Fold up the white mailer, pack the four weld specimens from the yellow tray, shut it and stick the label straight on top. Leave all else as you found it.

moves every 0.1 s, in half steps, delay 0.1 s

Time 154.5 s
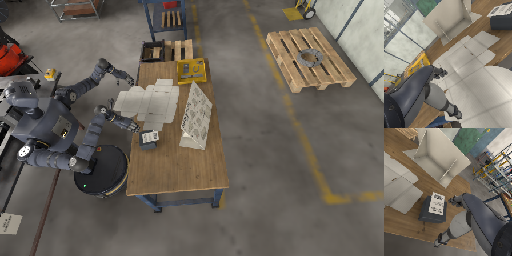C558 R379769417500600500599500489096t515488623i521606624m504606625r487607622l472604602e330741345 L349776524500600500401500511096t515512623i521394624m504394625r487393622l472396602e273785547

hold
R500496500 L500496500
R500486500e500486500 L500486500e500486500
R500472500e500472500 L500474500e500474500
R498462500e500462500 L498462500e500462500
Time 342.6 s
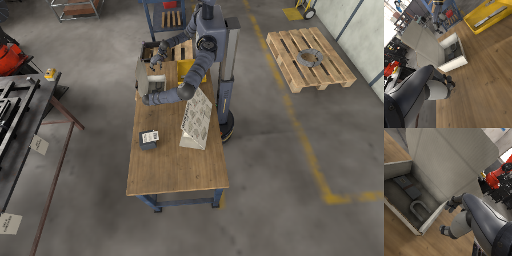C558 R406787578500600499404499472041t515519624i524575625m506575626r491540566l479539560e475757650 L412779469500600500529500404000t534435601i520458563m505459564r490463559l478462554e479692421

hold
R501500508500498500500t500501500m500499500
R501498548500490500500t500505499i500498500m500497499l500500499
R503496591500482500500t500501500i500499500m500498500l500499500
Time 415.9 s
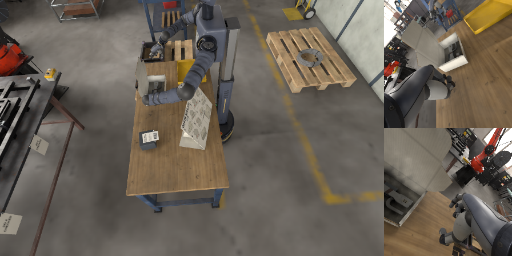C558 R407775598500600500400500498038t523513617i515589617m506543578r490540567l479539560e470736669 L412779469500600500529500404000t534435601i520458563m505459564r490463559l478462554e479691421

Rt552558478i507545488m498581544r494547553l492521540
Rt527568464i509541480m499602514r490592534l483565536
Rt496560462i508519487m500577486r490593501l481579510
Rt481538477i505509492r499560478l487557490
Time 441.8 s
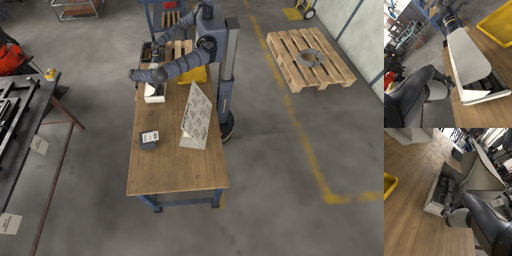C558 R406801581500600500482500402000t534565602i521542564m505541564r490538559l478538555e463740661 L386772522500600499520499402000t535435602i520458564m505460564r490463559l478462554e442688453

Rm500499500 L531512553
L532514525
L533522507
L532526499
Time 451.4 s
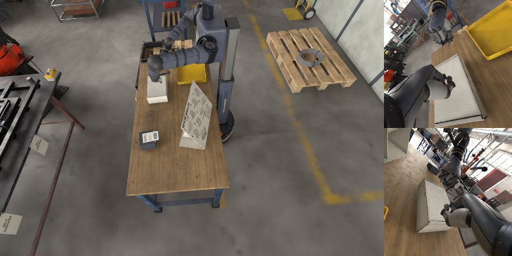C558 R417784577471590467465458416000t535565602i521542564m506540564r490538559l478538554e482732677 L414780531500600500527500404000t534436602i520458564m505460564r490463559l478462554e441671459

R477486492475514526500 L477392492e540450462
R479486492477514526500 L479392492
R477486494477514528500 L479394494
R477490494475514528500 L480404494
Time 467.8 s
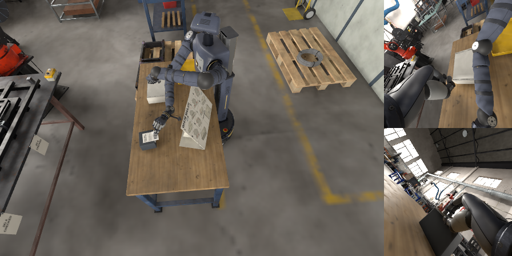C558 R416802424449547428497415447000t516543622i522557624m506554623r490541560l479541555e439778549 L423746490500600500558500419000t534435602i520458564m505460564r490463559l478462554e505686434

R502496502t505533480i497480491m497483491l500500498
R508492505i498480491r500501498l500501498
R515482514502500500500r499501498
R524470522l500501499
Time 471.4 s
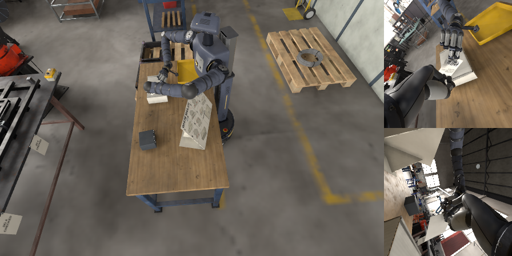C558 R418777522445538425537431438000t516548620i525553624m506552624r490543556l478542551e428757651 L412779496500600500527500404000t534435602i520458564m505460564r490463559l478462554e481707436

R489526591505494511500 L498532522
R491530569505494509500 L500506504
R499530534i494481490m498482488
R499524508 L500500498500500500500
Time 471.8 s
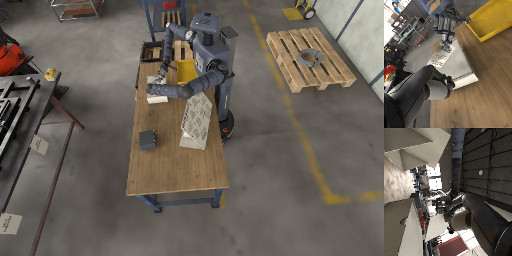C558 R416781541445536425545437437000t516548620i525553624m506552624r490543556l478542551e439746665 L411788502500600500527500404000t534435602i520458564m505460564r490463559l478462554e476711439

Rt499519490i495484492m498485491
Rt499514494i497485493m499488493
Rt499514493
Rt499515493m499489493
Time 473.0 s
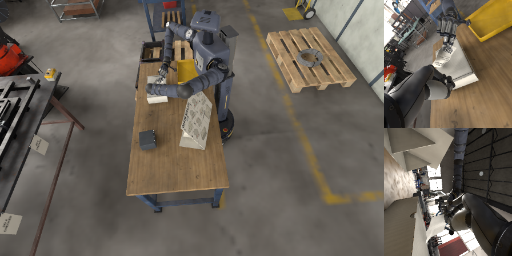C558 R416784542445536425546437437000t514547621i523553624m504551624r490543556l478542551e438744664 L411789502500600500527500404000t534435602i520458564m505460564r490463559l478462554e475709439

Re491480489 Le492484501
Re491480489 Le492486501
Re493482489 Le492486501
Re495482489 Le492486501
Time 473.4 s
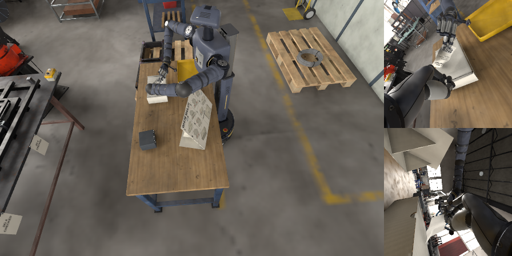C558 R416784542445536425546437437000t514547621i523553624m504551624r490543556l478542551e437740661 L411789502500600500527500404000t534435602i520458564m505460564r490463559l478462554e474705439

Re493480487 Le492484501
Rt501515493i497486493m501488493e491480485 Le492484501
R500500500e493480487 Le494486501
Re495482487 L500498498e494486501
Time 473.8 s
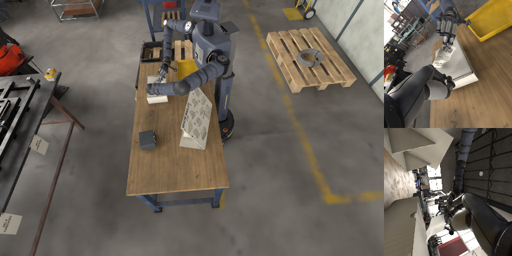C558 R416784542445536425546437437000t516547621i524552624m507552624r490543556l478542551e435735658 L411789502500600500527500404000t534435602i520458564m505460564r490463559l478462554e472702440

Rm497490493e497484490 Le496488502
hold
R500498500e498492496 Le498496502
Rm500488492e498494496
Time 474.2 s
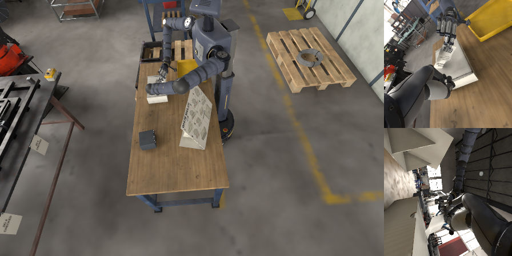C558 R416785542445536425546437437000t514547621i525551623m504551624r490543556l478542551e435733657 L411789502500600500527500404000t534435602i520458564m505460564r490463559l478462554e471700440

hold
hold
Rm497489493
hold
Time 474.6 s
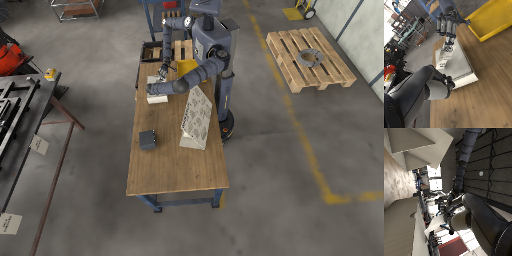C558 R416784542445536425546437437000t516547621i525551623m508552624r490543556l478542551e434733656 L411788502500600500527500404000t534435602i520458564m505460564r490463559l478462554e471700440

hold
R502472500492512495500t502515493m500488492
R502446498483526488500
R498452498481530486500i495487493m501487492
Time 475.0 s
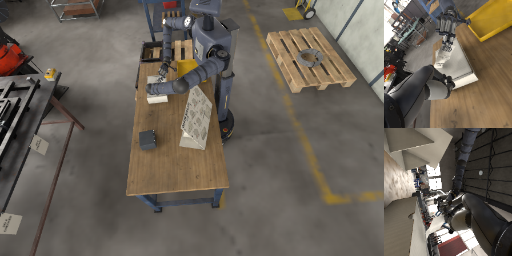C558 R416780542441534427540433437000t514547621i525551623m503551623r490543556l478542551e436733658 L411788502500600500527500404000t534435602i520458564m505460564r490463559l478462554e471700440

R494468497481530486500t503519490i495485492m502486491
R492480495481530484500t503518491m502487492
R490486495481532484500t501515493i497485492m499489493
R490490497481532486500m499490493e500536478
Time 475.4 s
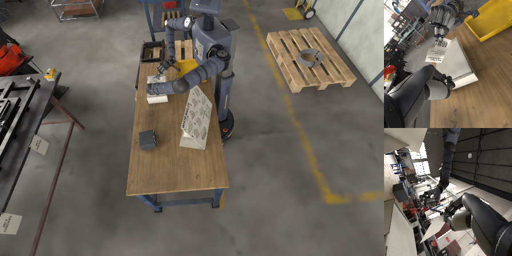C558 R414773541429533437517421441000t515547621i521553624m506551623r490543556l478542551e438739656 L411788502500600500527500404000t534435602i520458564m505460564r490463559l478462554e471700440

R490492497483530486500t501519490i497483491m499488492
R490492495483530486500m498489493
R492494495481530486500t502515493i494487493
R492496497481530486500m501488492
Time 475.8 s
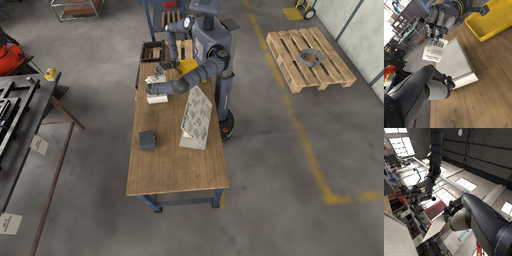C558 R412772541420533450495413451000t513547621i521552623m503551623r490543556l478542551e439748651 L411788502500600500527500404000t534435602i520458564m505460564r490463559l478462554e471700440

R490496497481532486500i499486493
R490496495481532486500
R492498495483530486500t502519490i496484491
R492498495483530486500t501523487i492483490m498487491
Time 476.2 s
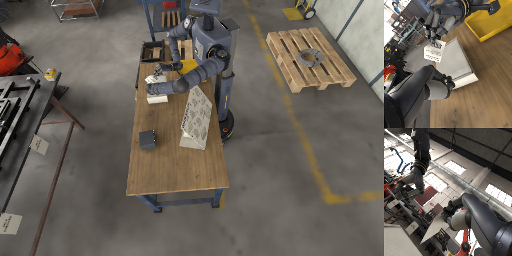C558 R410771541414536463477409465000t517547621i527550623m507551623r490543556l478542551e441756645 L411788502500600500527500404000t534435602i520458564m505460564r490463559l478462554e471700440

R492498495483528486500t500517492i493486492m498490494e509542453
R492496495483528488500t500515493i495486492
R490498495483528488500t502515493m499489493
R490498497483528486500m499489493
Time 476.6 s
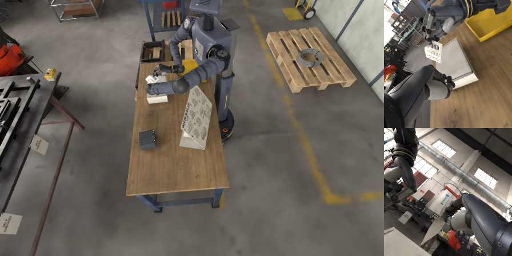C558 R407771541411541479461409486000t516547621i522552624m507551624r490543556l478542551e444768632 L411788502500600500527500404000t534435602i520458564m505460564r490463559l478462554e471700440

R492498497485526486500
R496498498491516493500t499515493m497491494
hold
hold
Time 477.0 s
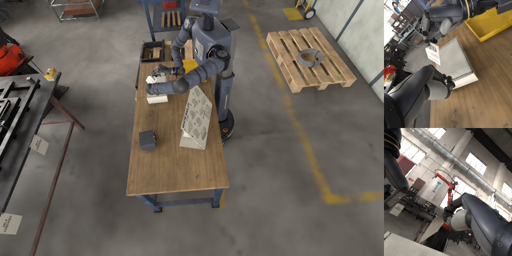C558 R406771540412547488453412501000t517547621i524553624m508551624r490543556l478542551e446772626 L411788501500600500527500404000t534435602i520458564m505460564r490463559l478462554e471700440

hold
Rm497490494
R500500500500502500500
R500502498498510502500m498489493
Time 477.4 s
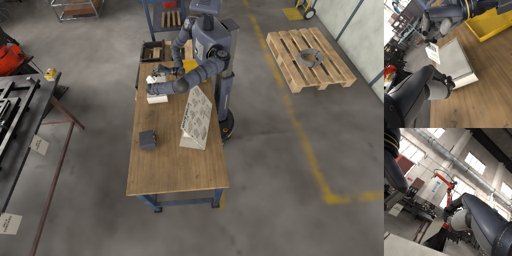C558 R406771540412546488453412501000t515547621i523552623m506551623r490543556l478542551e446772626 L411788502500600500527500404000t534435602i520458564m505460564r490463559l478462554e471700440

R498506498496516504500m500489492e519522470
R498508496494520503500m501489492e534530465
R496506496494522503500m501489493e544534462
R496506498496522504500m499490494e546532460
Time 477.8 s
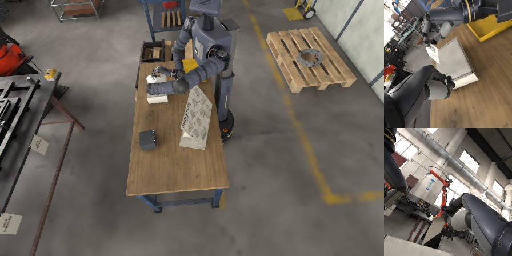C558 R405772540410544498456411510000t516547621i523552623m506551623r490543556l478542551e453778618 L411788502500600500527500404000t534435602i520458564m505460564r490463559l478462554e471700440

R498506498496522504500e544528460
R498506498493522505500m500489493e544524458
R496506498494520503500m498491494e540520462
R498504498496512502500
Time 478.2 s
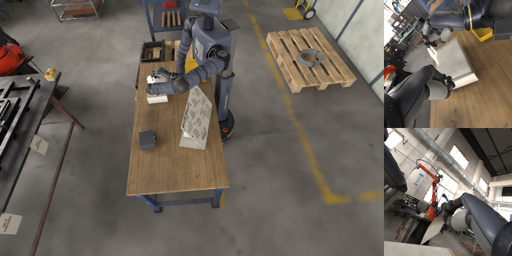C558 R404773540410541511461410521000t515547621i523552623m505550623r490543556l478542551e462783610 L411788502500600500527500404000t534435602i520458564m505460564r490463559l478462554e471700440

R500502500m500489493
Ri496484492m499490494
hold
hold
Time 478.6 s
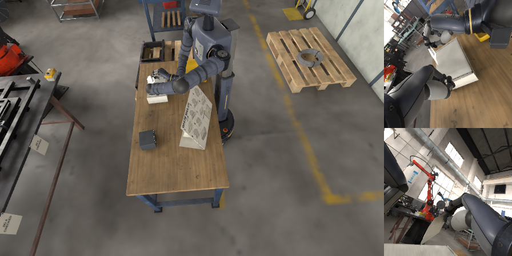C558 R404774540410541514462410523000t518547621i525552624m509551623r490543556l478542551e463784609 L411788502500600500527500404000t534435602i520458564m505460564r490463559l478462554e471700440

Rt498515493m497491495
R500502500e508504501
R500508500e516506502
R500512502m498491494e518506502
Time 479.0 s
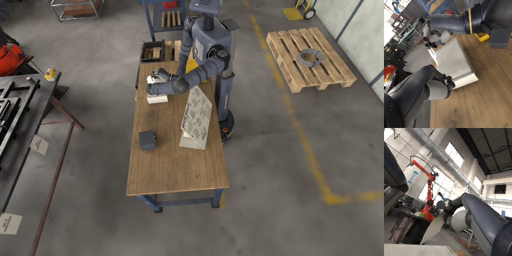C558 R404774540410541514462410523000t517547621i526551623m507551623r490543556l478542551e463784609 L411788501500600500527500404000t534435602i520458564m505460564r490463559l478462554e471700440

R500512502e520504502
R505512507e520504506
R515516512
R521518514
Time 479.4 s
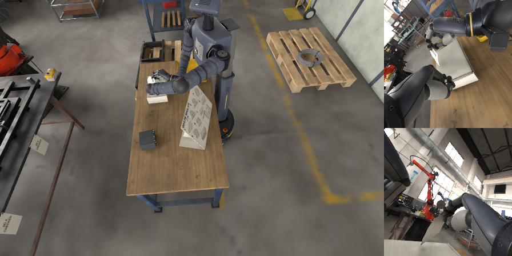C558 R405777541410541514462410523000t517547621i525551623m507551623r490543556l478542551e469785610 L411788501500600500527500404000t534435602i520458564m505460564r490463559l478462554e471700440

R521518514
R519518514e535504514
R517520514e541506512
R517520512500500498500
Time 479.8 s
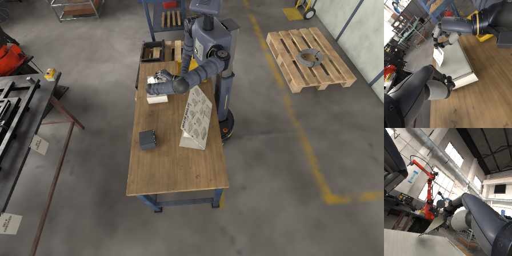C558 R409781544410541514462410523000t517547621i525551623m507551623r490543556l478542551e475786613 L411788502500600500527500404000t534435602i520458564m505460564r490463559l478462554e471700440

R515520512
R511516509500500498500
R506508505
Rt500515493i494485491
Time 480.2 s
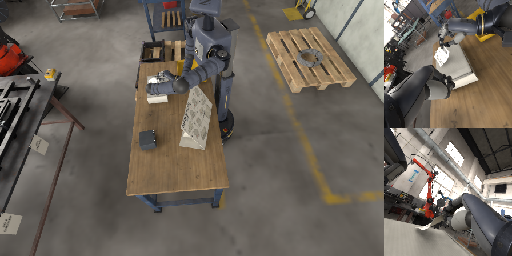C558 R412785547411543514461411523000t517547621i525551623m507551623r490543556l478542551e477786615 L411788502500600500527500404000t534435602i520458564m505460564r490463559l478462554e471700440

hold
hold
R506508499500506496500 L485508525
R512518497503510494500 L469516547
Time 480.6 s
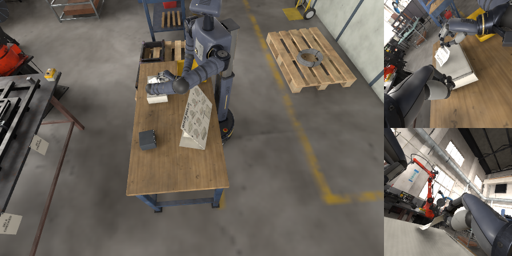C558 R412785547411543514461411523000t517547621i524552623m507551623r490543556l478542551e478786614 L411788502500600500528500404000t534435602i520458564m505460564r490463559l478462554e470701442

R512522499503508492500 L462520555
R510522503501504492500 L465518551
R508520505501502492500 L476512536
R506514505501502494500 L488504517
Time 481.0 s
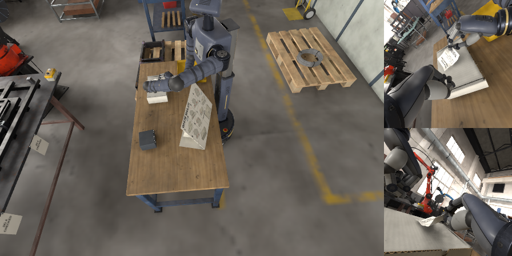C558 R415790547414548519457413524000t517547621i524552623m507551623r490543556l478542551e481787612 L403793513501600500527500404000t534435602i520458564m505460564r490463559l478462554e462705451

R506512503501500494500 L497502506
R504510502501500494500
R502506502 L500500500
hold
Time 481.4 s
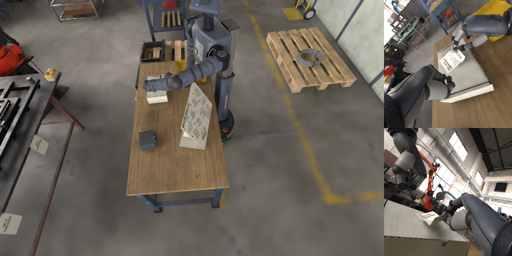C558 R416793548416551520453415524000t517547621i524552624m507551623r490543556l478542551e482787612 L402793515500600500527500404000t534435602i520458564m505460564r490463559l478462554e462705452

Rt501517492i496483491m498490494
Rt500516492
R498498498t501519490i496481490m497489493
R496488496506500505500t500515493i497483491m497491494
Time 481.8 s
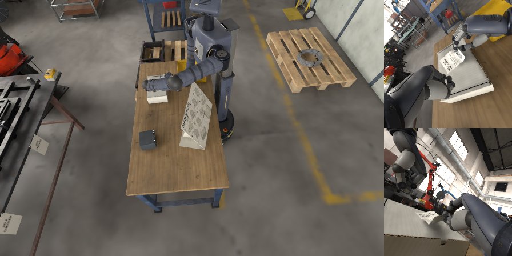C558 R416793548417551520453415524000t517546621i522553624m508551623r490543556l478542551e482787612 L402793515500600500527500404000t534435602i520458564m505460564r490463559l478462554e462705452

R497476494509500509500
R497474492511498509500
R495474491513498509500m500490494e480498496
R493478491511500509500
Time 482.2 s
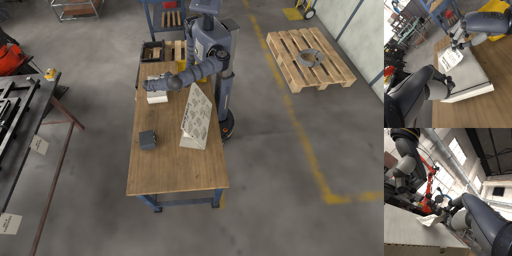C558 R415788546414545523458411517000t515547621i526550623m504550623r490543556l478542551e480787611 L402793515500600500527500404000t534435602i520458564m505460564r490463559l478462554e462705452

R493480491511500509500
R495482491511498509500
R495482493511498509500
R496490496
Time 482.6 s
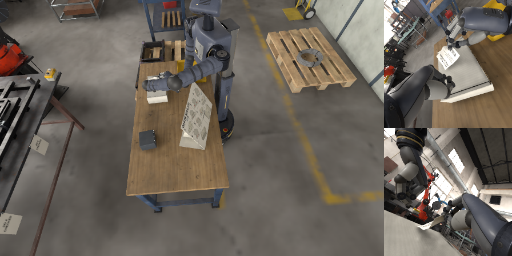C558 R414783544411537526464407509000t515547621i526550622m504550623r490543556l478542551e477787610 L402793515500600500527500404000t534435602i520458564m505460564r490463559l478462554e462705452

Rt503515493i494486492m501490493
hold
hold
R496508500498504496500
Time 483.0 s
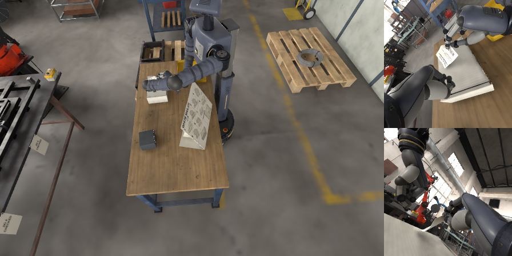C558 R413783544410535526465406507000t515547621i522552623m505550623r490543556l478542551e477787610 L402793515500600500527500404000t534435602i520458564m505460564r490463559l478462554e462705452

R492518501497508492500
R494522503495510491500
R499524506495508493500
R503524506497506494500i499484492m500490494
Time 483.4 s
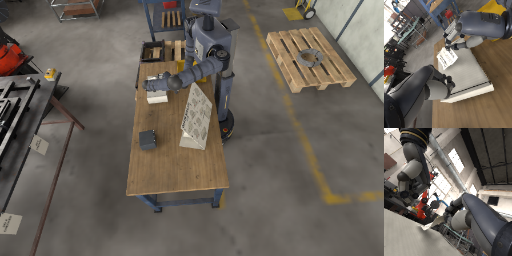C558 R412787545414540530461409512000t515547621i521552623m505550623r490543556l478542551e478787607 L402793515500600500527500404000t534435602i520458564m505460564r490463559l478462554e462705452

R503522506497506494500
R502512504498504496500
Ri501485492m502489493
hold
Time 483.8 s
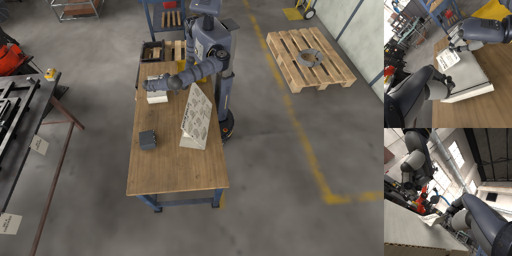C558 R413790546416544532459410515000t513546621i518553623m503550622r490543556l478542551e480788606 L402793515500600500527500404000t534435602i520458564m505460564r490463559l478462554e462705452

hold
R502500496500504500500 L480506520
R503502494500510500500 L460512540
R501502494500510500500 L453514548
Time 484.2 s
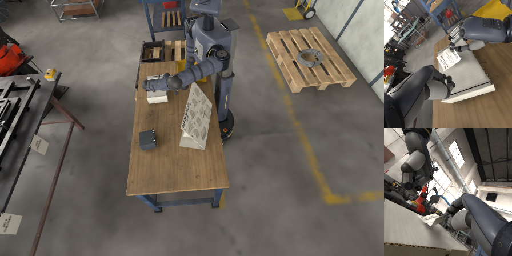C558 R413790545417544533459410515000t513546621i518553623m503550623r490543556l478542551e480788605 L401793516500600500527500404000t534435602i520458564m505460564r490463559l478462554e461706454

R500502496500510500500e496500480 L458512542
L473506527
R502500498
hold
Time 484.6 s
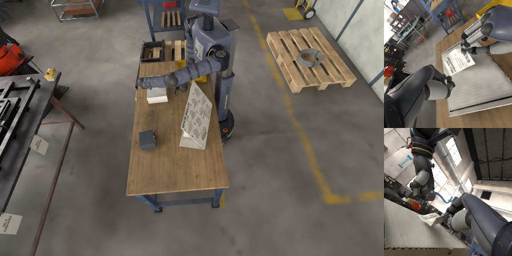C558 R413791545419544539460410518000t513546621i518553623m503550623r490543556l478542551e480788600 L392796525501600500527500404000t534435602i520458564m505460564r490463559l478462554e456712465

L502500498
hold
hold
L498500500
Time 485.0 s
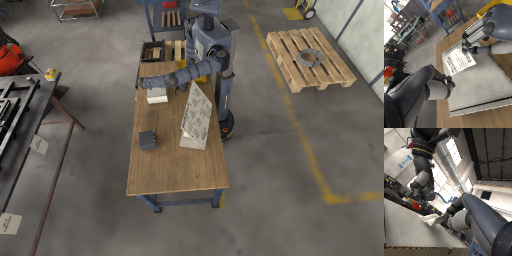C558 R413791545419544539460410518000t513546621i518553623m503550623r490543556l478542551e480788600 L392796525500600500527500404000t534435602i520458564m505460564r490463559l478462554e456712465

R500500502t504515493m502490494 L498500500
hold
hold
hold
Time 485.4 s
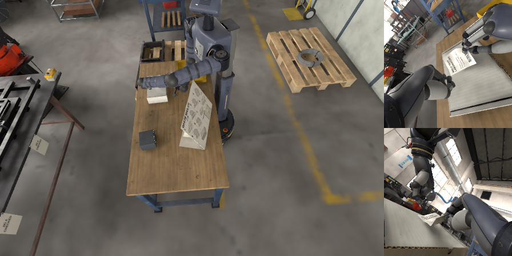C558 R413791545419544539460410518000t513546621i518553623m503550623r490543556l478542551e480788601 L392796525500600500527500404000t534435602i520458564m505460564r490463559l478462554e456712465

L498502524
L495506546
L495514550
L496520542e493532527
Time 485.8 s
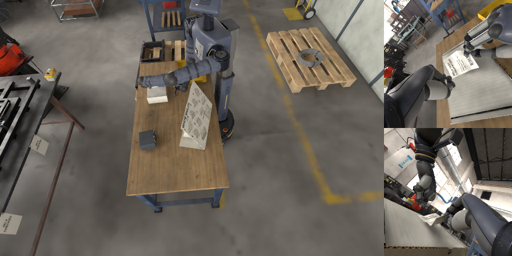C558 R413791545419544539460410518000t513546621i518553623m503550622r490543556l478542551e480788601 L391797531500600500527500404000t534435602i520458564m505460564r490463559l478462554e454713471

L497526526e500540516
L499528508e503536508
L502524500e504530502
L502520498e504526500
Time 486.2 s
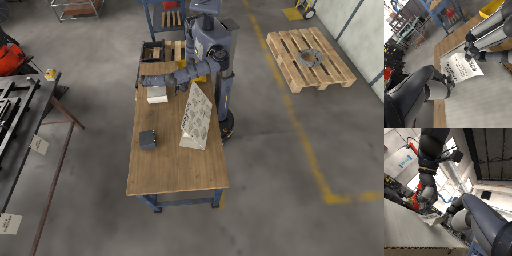C558 R413791545419544539460410518000t513546621i518553623m503550622r490543556l478542551e480788601 L391803536500600500527500404000t534435602i520458564m505460564r490463559l478462554e454721473

L500512500
hold
Rt504520490i501482490m502489493 L500506500
Rt504523487i501480489m502487492 Lt500501502
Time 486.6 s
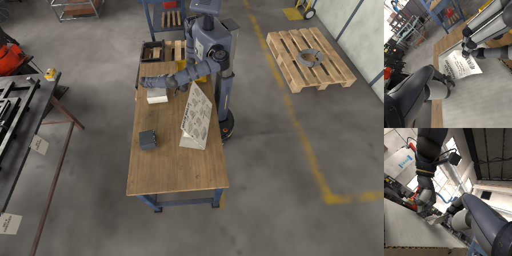C558 R413791545419544539460410518000t513546621i518553623m503550623r490543556l478542551e480788601 L391804535500600500527500404000t534434600i520458564m505460564r490463559l478462554e455723473

Rt503520490i500483491m502489493
Rt499507497i498494497m499496497 Lt500501503
Rt498500500i496501500m499500500
R502500500t499498500i496502500m500502500 Lt500502503
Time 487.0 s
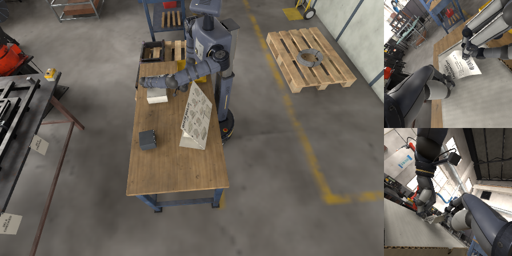C558 R413791545419544539460410518000t514547621i522553623m503550623r490543556l478542551e480788601 L391804536500600501527501404000t535434600i520458564m505460564r490463559l478462554e455723473

Rt499497500i498502500m499502500
R502500500i499501500 Lt500502503
Rt500495500i499503500m499503500
Rt500494501i499504500m500504500 Lt499502504
